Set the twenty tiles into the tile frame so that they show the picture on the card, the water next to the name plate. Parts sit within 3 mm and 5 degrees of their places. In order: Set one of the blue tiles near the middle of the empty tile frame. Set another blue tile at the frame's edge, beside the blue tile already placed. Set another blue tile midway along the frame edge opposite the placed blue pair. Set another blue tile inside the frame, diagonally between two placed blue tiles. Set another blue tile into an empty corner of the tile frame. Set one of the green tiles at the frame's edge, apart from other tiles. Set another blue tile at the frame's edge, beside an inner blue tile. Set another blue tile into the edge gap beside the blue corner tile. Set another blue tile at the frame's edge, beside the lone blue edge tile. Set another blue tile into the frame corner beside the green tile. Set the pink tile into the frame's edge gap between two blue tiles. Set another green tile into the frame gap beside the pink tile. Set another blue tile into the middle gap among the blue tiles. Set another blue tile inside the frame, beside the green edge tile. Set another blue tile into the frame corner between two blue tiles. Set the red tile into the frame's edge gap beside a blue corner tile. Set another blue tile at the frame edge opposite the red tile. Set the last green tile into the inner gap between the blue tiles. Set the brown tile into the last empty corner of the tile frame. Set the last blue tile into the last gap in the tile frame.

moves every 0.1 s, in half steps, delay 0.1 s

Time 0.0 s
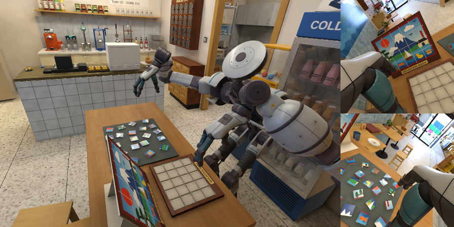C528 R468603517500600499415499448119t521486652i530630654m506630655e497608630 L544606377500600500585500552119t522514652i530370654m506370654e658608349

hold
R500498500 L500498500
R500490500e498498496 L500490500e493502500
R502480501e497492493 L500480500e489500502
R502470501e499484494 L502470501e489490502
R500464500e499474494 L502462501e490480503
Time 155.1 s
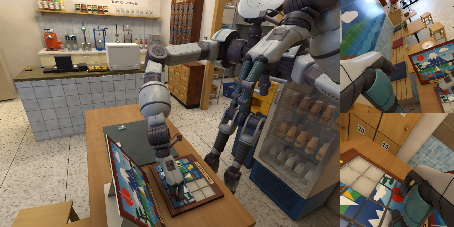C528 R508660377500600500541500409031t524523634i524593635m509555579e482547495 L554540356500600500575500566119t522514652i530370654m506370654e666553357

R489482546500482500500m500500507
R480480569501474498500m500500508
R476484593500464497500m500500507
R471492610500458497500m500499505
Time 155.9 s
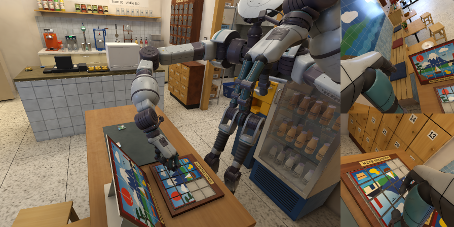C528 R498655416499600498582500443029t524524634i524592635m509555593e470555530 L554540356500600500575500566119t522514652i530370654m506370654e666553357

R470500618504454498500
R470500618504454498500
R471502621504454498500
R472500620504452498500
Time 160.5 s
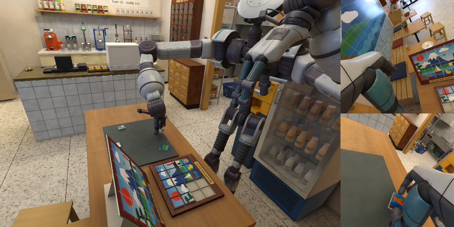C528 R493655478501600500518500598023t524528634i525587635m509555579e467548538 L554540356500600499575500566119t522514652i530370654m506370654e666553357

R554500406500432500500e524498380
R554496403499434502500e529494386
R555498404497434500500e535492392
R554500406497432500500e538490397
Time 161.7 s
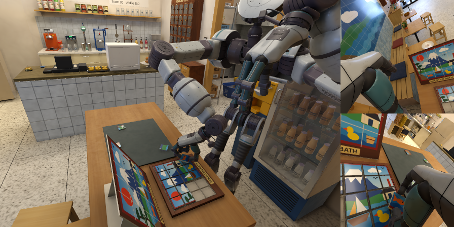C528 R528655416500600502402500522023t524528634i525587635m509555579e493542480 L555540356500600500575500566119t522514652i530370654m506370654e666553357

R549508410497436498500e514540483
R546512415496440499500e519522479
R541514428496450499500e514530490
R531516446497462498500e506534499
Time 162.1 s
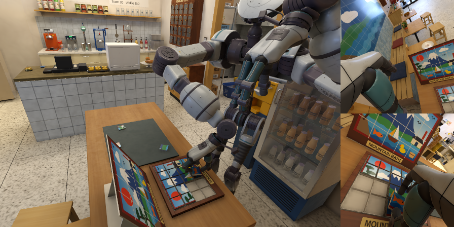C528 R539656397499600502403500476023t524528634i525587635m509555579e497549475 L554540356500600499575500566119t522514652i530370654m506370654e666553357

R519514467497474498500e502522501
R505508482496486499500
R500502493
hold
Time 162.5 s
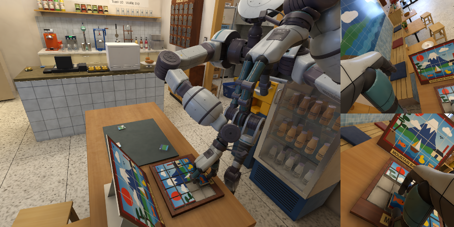C528 R543659391499600501408500460023t524528634i525587635m509555579e498551474 L554540356500600499575500566119t522514652i530370654m506370654e666553357

R500500500498500499500
hold
hold
R499506502
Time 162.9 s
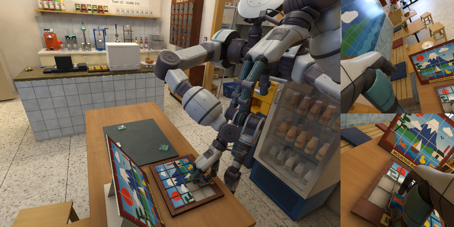C528 R543659391500600500408500460023t524528634i525587635m509555579e498551475 L554540356500600500575500566119t522514652i530370654m506370654e666553357

R499512502
R499512502
R500508500
R500508500
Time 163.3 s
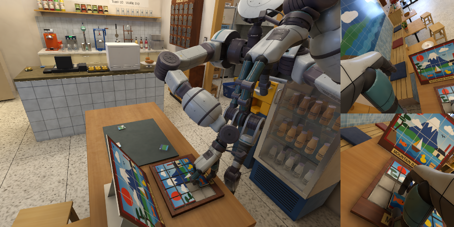C528 R543661391500600500408500460023t524528634i525587635m509555579e498553475 L554540356500600500575500566119t522514652i530370654m506370654e666553357

R502508501
R499506502
R500504500500498500500t500510497i501490497
R500506500t500503499i500497499
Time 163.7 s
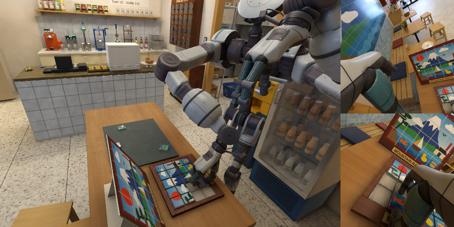C528 R543662391500600500408500460023t524528634i525587635m509555579e498554475 L554540356500600499575500566119t522514652i530370654m506370654e666553357

R500504500500500500500t500499500i500501500
hold
Rt500498500i500501500
Rt500498500i500502500
Rt500497500i499504500m500500501
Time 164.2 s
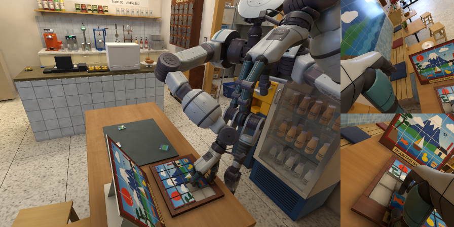C528 R543663391500600500409500459026t524526634i525588635m509555579e498554475 L554540356500600500575500566119t522514652i530370654m506370654e666553357

Rt500497500i499505500
Rt500498500m500499505
R500498500i500501500m500500507
R500490500m500500507
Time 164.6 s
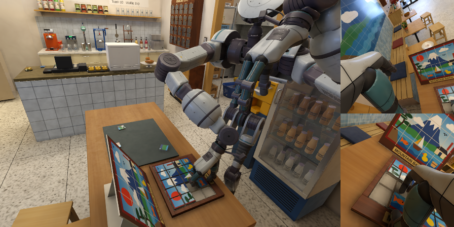C528 R543663391500600500409500459030t524523634i524592635m509555585e498554475 L554540356500600500575500566119t522514652i530370654m506370654e666553357

R499482502t500501500m500500507
R493480510500502500500m500500506
R484484523500506500500
R468482541500512500500m500500502
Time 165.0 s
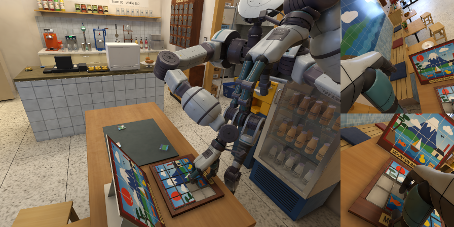C528 R541659393500600500408500461029t524524634i524592635m509555592e496551477 L555540356500600500575500566119t522514652i530370654m506370654e666553357

R454480561500518500500
R438482581500524500500m500500501
R427490596501530498500
R422496604503532500500
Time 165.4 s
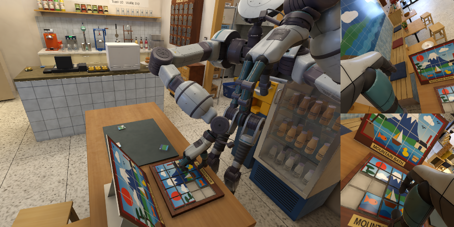C528 R529655410500600499403500477029t524524634i525592635m509555593e486549490 L554540356500600500575500566119t522514652i530370654m506370654e666553357

R421500605502532501500
R422500604502532501500
R423502602503530500500
R424506601503530500500
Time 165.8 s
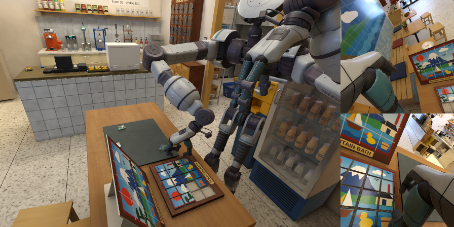C528 R512655432500600499400500500029t524524634i525592635m509555593e475548509 L554540356500600500575500566119t522514652i530370654m506370654e666553357

R430512595502528501500
R443516577502524501500
R458516556502518501500
R473512535502510501500
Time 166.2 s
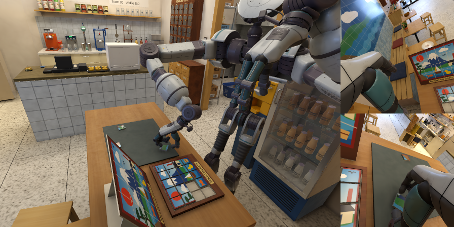C528 R499658450500600499402500519029t524524634i525592635m509555593e470549525 L554540356500600499575500566119t522514652i530370654m506370654e666553357

R486508520502506501500
R494504508
hold
hold
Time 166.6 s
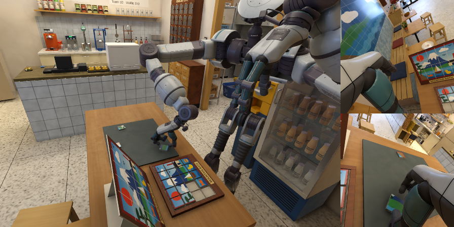C528 R498659452500600500402500521029t524524634i525592635m509555593e470549528 L554540356500600500575500566119t522514652i530370654m506370654e666553357

hold
R500508497
R500516497
R498518499
R498514499t500503500i500499500
R500510500t500506500i500496500
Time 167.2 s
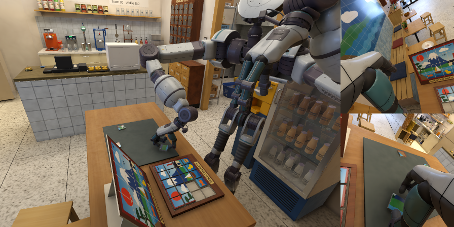C528 R497662451500600500402500521028t524525634i525592635m509555593e470551527 L554540356500600500575500566119t522514652i530370654m506370654e666553357

R502508501i501495500
Ri501495500
Rt500502499i501495500
R500502500t500500499i500497499m500500499
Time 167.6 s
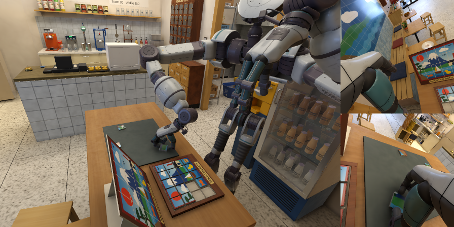C528 R497663451500600500402500521022t524529634i525588636m509555593e470552526 L554540356500600499575500566119t522514652i530370654m506370654e666553357

Rt501505497i501493497m500500496
Rt501510496i501489495
Rt501512497i502489496m500500496
R500498500t501513496i502487496m500500496
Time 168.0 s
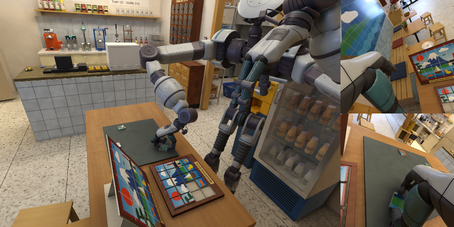C528 R497664451500600500402500521022t524528633i525587635m509555589e470552526 L554540356500600500575500566119t522514652i530370654m506370654e666553357

R500490500m500500496
R500480497m500500496e497480500
R503478490500496500500i502487495m500500496
R512480476500494500500
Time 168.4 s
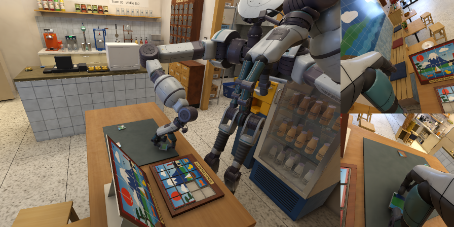C528 R498660450500600500402500519022t524528634i525587636m509555583e470549526 L554540356500600499575500566119t522514652i530370654m506370654e666553357

R524482456501488498500m500500496
R535478434500482500500
R545482412500476500500
R554488396500472500500m500501498
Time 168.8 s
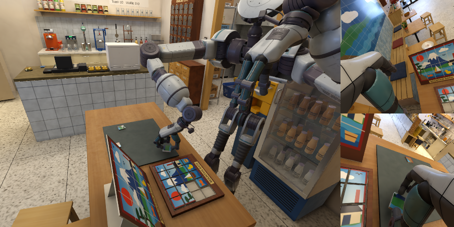C528 R505656437500600500400500507022t524528634i525587635m509555580e473548515 L554540356500600499575500566119t522514652i530370654m506370654e666553357

R557492388500470500500
R558494387500470500500
R558498387498468499500
R559500390498468499500
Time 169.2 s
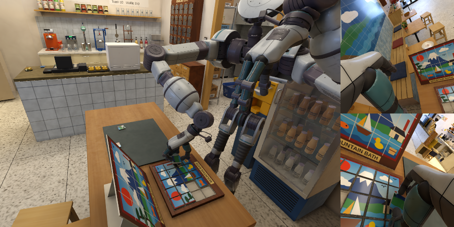C528 R517655413500600501401500484023t524528634i525587635m509556578e482548496 L554540356500600499575500566119t522514652i530370654m506370654e666553357

R556504393497470500500
R552508399497472500500
R543514418497478500500
R532516437498484499500
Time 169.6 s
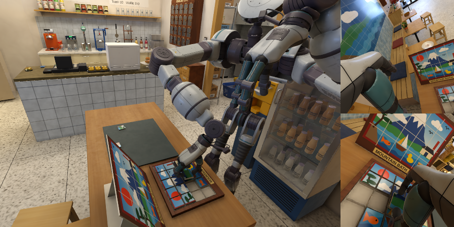C528 R529657390500600501407500464023t524528634i525587635m509556578e492549481 L555540356500600499575500566119t522514652i530370654m506370654e666553357

R521512461498490499500
R509506480496494499500
R503502492
hold
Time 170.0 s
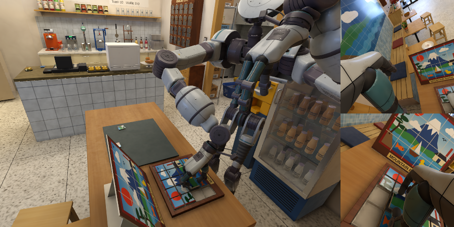C528 R531659386500600500408500460023t524528634i525587635m509556578e495551478 L554540356500600499575500566119t522514652i530370654m506370654e666553357

hold
hold
R500506500
R500512500
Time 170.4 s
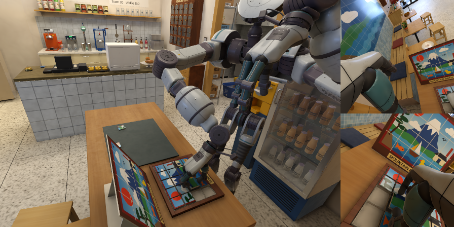C528 R531660386500600500408500460023t524528634i525587635m509556578e495551478 L554540356500600500575500566119t522514652i530370654m506370654e666553357

R500512500
R500510500
hold
R502504501t501510497i502490496
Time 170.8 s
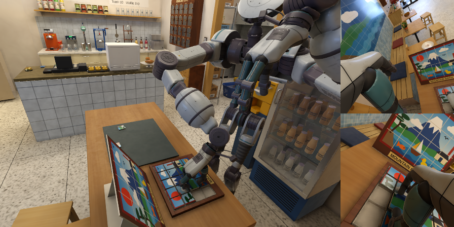C528 R531661386500600500408500460023t524528634i525587635m509556578e495553478 L554540356500600499575500566119t522514652i530370654m506370654e666553357

R500502500t500503499i500497499
Rt500499500i500501500
R500502500
Rt500498500
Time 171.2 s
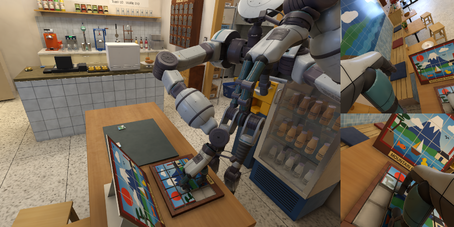C528 R531662386500600500408500460024t524528634i525588635m509556578e496553478 L554540356500600499575500566119t522514652i530370654m506370654e666553357

Rt500497500i500503500m500499504
Rt500497500i499505500m500499507
Ri499504500
Ri499503500
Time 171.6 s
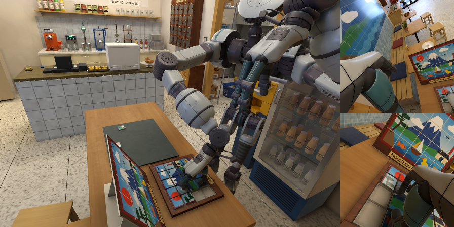C528 R531662386500600500408500460029t524524634i524592635m509555585e496553478 L554540356500600499575500566119t522514652i530370654m506370654e666553357

R500494500
R499488502
R491486509m500499503
R482486519m500499505
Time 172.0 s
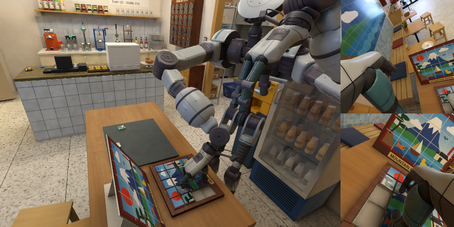C528 R531660387500600500408500460029t524524634i524593635m509555586e495552479 L554540356500600500575500566119t522514652i530370654m506370654e666553357

R467482536i500499500m500500505
R453480553500498500500m500500504e458466549
R433484570
R419490583501496498500m500500502
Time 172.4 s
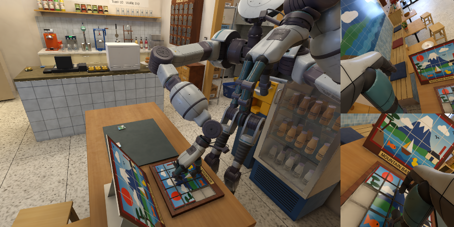C528 R519656399500600499409499459028t524524634i524592635m509554592e486546489 L555540356500600500575500566119t522514652i530370654m506370654e666553357

R411494584
R408498582503498500500
R407500579503498500500
R405500575500496500500
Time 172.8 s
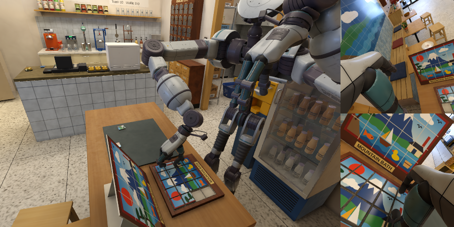C528 R499655417500600500410500457028t524524634i524592635m509554593e475541510 L554540356500600500575500566119t522514652i530370654m506370654e666553357

R400498572500496500500e466476601
R399498570e472474595
R397498567500498500500e477480594
R396500564500498500500e480502604
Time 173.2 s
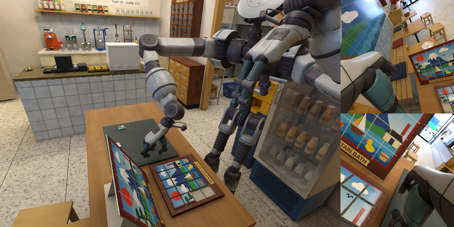C528 R480655430500600500411500455028t524524634i524592635m509554593e468536531 L554540356500600500575500566119t522514652i530370654m506370654e666554357

R394498557500498500500e485514607
R392500556501498498500
R390500552500496500500e494506581
R389500546e498518579
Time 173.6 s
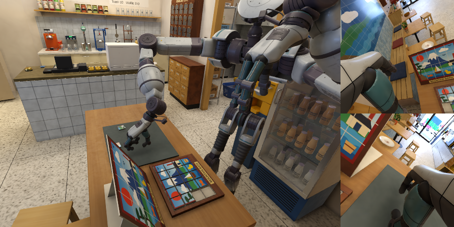C528 R456655442500600501412500453028t524524634i524592635m509554593e466538551 L554540356500600499575500566119t522514652i530370654m506370654e666553357

R391508543498498499500
R396508537497498500500
R415516530499498502500
R436518521500498500500
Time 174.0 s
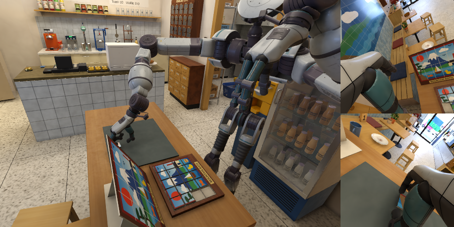C528 R433657451500600500413500451028t524524634i524592635m509554593e466541561 L554540356500600499575500566119t522514652i530370654m506370654e666553357

R460512511
R478508507
hold
hold
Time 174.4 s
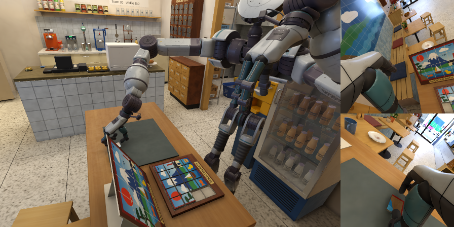C528 R429659452501600500413501451028t524524634i524592635m509554593e466542561 L554540356500600500575500566119t522514652i530370654m506370654e666553357

R500500500
hold
R500502500
R500510500
R500516500
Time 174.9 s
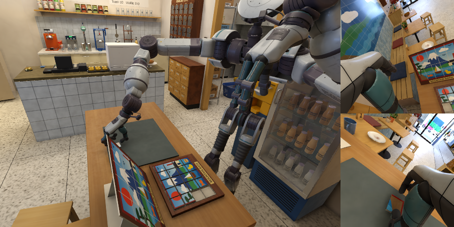C528 R429659452500600500413500451028t524524634i524592635m509554593e466542561 L554540356500600500575500566119t522514652i530370654m506370654e666553357

R500518500
R501514498t500501500i501498500
R501510498t500504500i501495500
R500506500t500506500i501495500
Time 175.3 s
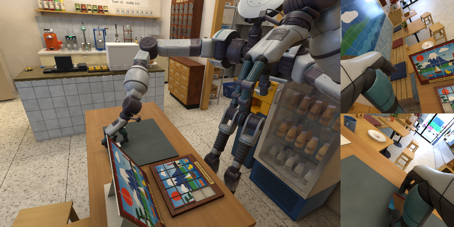C528 R429663452500600500413500451026t524525634i525590635m509554593e466544560 L554540356500600499575500566119t522514652i530370654m506370654e666553357

R500504500i500495500
Rt500499500i500495500
Rt500501499i500497499
Rt500506497i501493497m500500497
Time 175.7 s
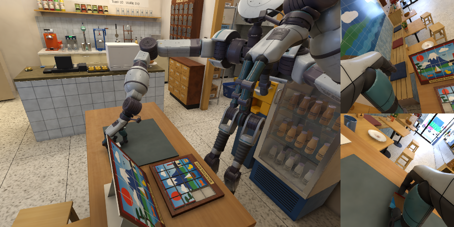C528 R429663452500600500413500451023t524527634i525586636m509554593e466544560 L555540356500600499575500566119t522514652i530370654m506370654e666553357

Rt501512496i502490495m500499496
Rt501513496i502488495
R500500500t501514496i502487495m500500496
R500490500m500500496
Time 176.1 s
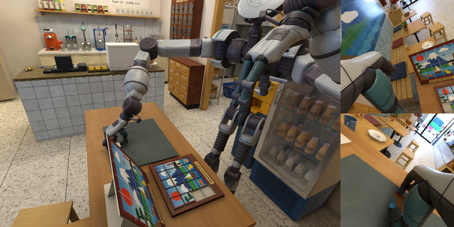C528 R429663452500600500413500451022t524528634i525587635m509553588e466544560 L554540356500600500575500566119t522514652i530370654m506370654e666553357

R501480498m500500496
R507476493499506502500m500500496
R518480488499514502500e498490486
R534484480500526500500m500500496
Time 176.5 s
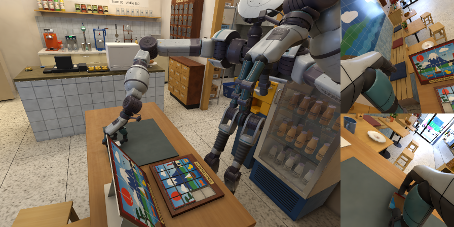C528 R431659451500600499411500455022t524528634i525586635m509554583e466542560 L554540356500600499575500566119t522514652i530370654m506370654e666553357

R549482469503538500500
R566482459502552501500m500501497
R578488452502560501500
R583496448502564501500
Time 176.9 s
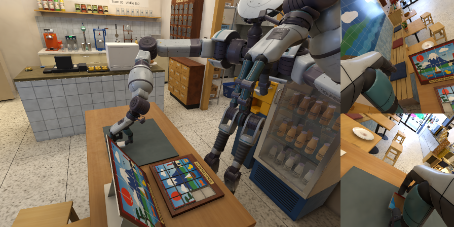C528 R441656445500600499401500483022t524528634i525586635m509554580e466545547 L554540356500600499575500566119t522514652i530370654m506370654e665554357

R584496447502566501500m500501499e517522382
R585500450503566500500
R583498448504564501500
R585502450504564501500
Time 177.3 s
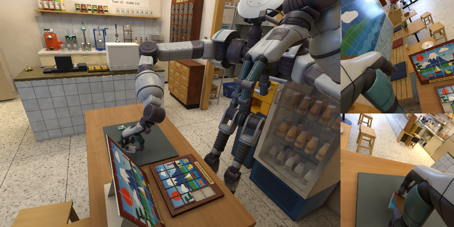C528 R459655434500600498405501531023t524528634i525586635m509556579e471550524 L554540356500600499575500566119t522514652i530370654m506370654e666553357

R584498447503564500500
R583498448503564500500e544536399
R585500450503566500500e549512393
R585500450503566500500e554486389
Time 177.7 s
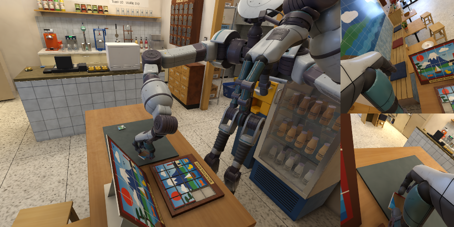C528 R479655422500600499435501576023t524528634i525586635m509556579e479557503 L554540356500600499575500566119t522514652i530370654m506370654e665553357

R583498448503564500500e556476393
R581496447502564501500e555498412
R583500448500566500500e551526431
R582498450501566498500
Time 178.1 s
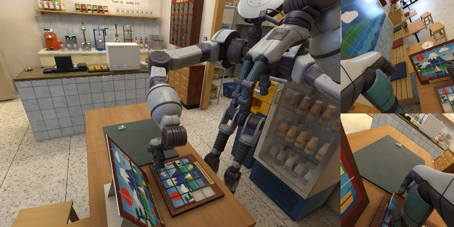C528 R494655412499600500471500596023t524528634i525586635m509556579e491556484 L555540356500600500575500566119t522514652i530370654m506370654e666553357

R582500450501564498500
R582500450500564497500
R583500451498564499500
R582500450498564499500
